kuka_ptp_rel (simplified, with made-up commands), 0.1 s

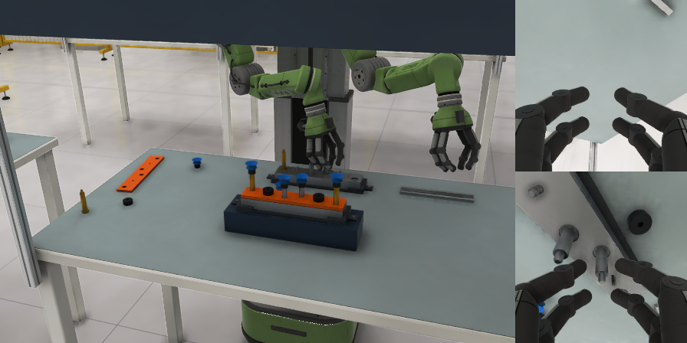R joints -56 -21 38 90 149 104 53, 310 153 69, 18 31 -93, -87 50 0, 29, tips 18 -22 146, 18 23 147, -18 18 146, -18 -19 146. L joints 45 -27 65 75 152 107 42, 420 501 152, 37 21 -91, -50 87 0, 25, tips 18 21 147, 18 -20 147, -18 -21 147, -18 21 147. Torso joints 819. Base. Camera 1749 444 726, -85 -31 -42, -32 95 -3

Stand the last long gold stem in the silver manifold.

R: GRIP(30.4)
R: SET_middle({middle_x 0.0, middle_y 0.3, middle_z 1.0})
R: SET_ring({ring_x 0.0, ring_y -0.3, ring_z 1.0})
